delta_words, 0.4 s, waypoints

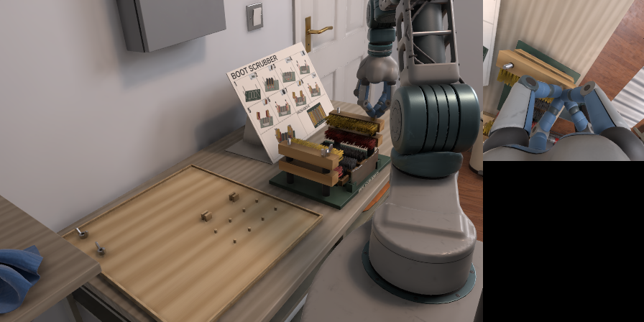R 334 433 1039, -1 100 0, 55 1 -84, 8, tips 0 -17 149, 4 0 150, 0 11 155, -9 0 152. Base. Camera 584, -4 47 88, 100 8 0

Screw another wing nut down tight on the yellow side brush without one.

R left 2 down 4 near 2 tipnear 1 cw 11 close 8t500502500i480500489m500471482r524500486 B500500500
